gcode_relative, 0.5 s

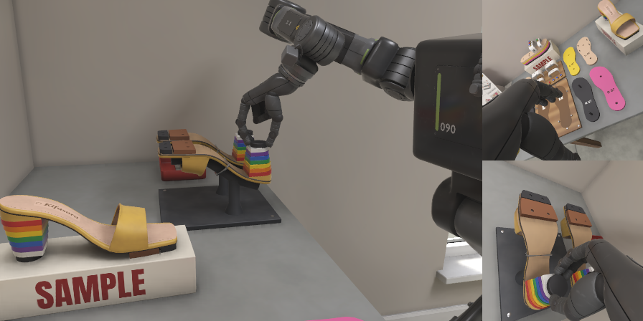R 404 -216 165, 2 -1 -100, 70 -72 2, 28, tips 14 25 124, 24 68 126, 6 68 126, -10 41 57, -22 41 52. L 326 264 316, 0 0 -100, -100 0 0, 96, tips 15 12 123, 21 -106 124, 4 -106 125, -13 -107 122, -28 -104 102. Base. Camera 708 535 343, -32 -91 -27, -94 33 1

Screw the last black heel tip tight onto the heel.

T1 G91 G1 X0.6 Y0.2 Z0.5 A-0.2 B-0.1 C19.6 S36.8
T1 M100 (thumb) -0.7 -11.2 1.1
T1 M100 (index) 0.7 9.6 0.8
T1 M100 (middle) 0.0 7.8 1.1
T1 M100 (ring) 0.9 -0.5 1.1
T2 G91 G1 X-0.3 Y0.7 Z-0.1
